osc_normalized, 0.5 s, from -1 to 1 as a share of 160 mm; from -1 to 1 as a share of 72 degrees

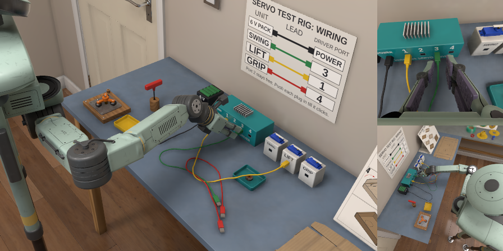R 783 -175 72, 72 12 -68, 14 -99 -2, 24. Base. Camera 137 -1165 1013, 35 70 -62, 90 -44 0

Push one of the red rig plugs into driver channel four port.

[-0.324, -0.356, 0.084, 0.071, 0.157, -0.344, 0.53, 0.000, 0.000, 0.000]
